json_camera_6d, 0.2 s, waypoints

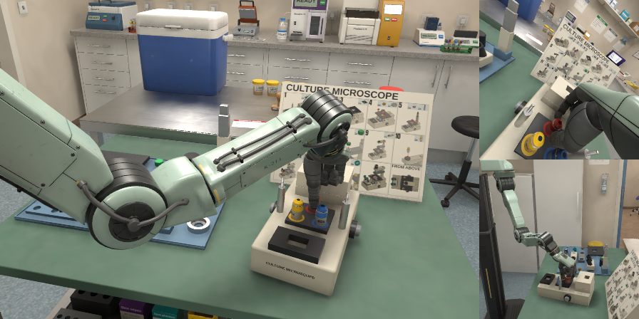R 169 79 833, -1 89 46, 41 -41 82, 15, tips 16 33 149, 25 79 150, 9 54 83, -13 50 75. Camera 561, 3 -89 -45
{"arm": {"position": [0.169, 0.079, 0.833], "rotation": [-0.914, -0.198, 0.355, 0.406, -0.413, 0.815], "gripper": 0.015, "thumb": [0.016, 0.033, 0.149], "index": [0.025, 0.079, 0.150], "middle": [0.009, 0.054, 0.083], "ring": [-0.013, 0.050, 0.075]}}

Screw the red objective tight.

{"arm": {"position": [0.169, 0.079, 0.833], "rotation": [-0.914, -0.198, 0.355, 0.406, -0.413, 0.815], "gripper": 0.004, "thumb": [0.003, 0.041, 0.149], "index": [0.037, 0.071, 0.150], "middle": [0.009, 0.054, 0.084], "ring": [-0.013, 0.050, 0.075]}}
